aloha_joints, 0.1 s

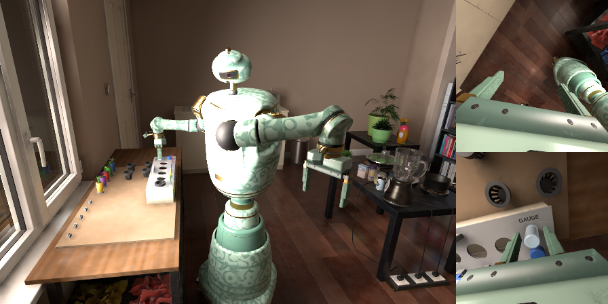R joints -39 41 59 96 97 -114 33, 141 -652 130, 0 0 -100, -50 -86 0, 46. L joints 104 13 73 113 33 127 7, 212 580 392, 0 0 -100, 0 -100 0, 110. Torso joints 322. Base. Camera 878 970 772, -59 -73 -33, -78 62 1
[1.808, 0.231, 1.277, 1.965, 0.582, 2.218, 0.121, 1.00, -0.686, 0.720, 1.023, 1.674, 1.693, -1.994, 0.579, 0.42, 0.322, 0.000, 0.000, 0.000]

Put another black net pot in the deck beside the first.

[1.808, 0.232, 1.278, 1.964, 0.583, 2.218, 0.121, 1.00, -0.727, 0.735, 1.061, 1.704, 1.744, -2.022, 0.614, 0.42, 0.322, 0.000, 0.000, 0.000]
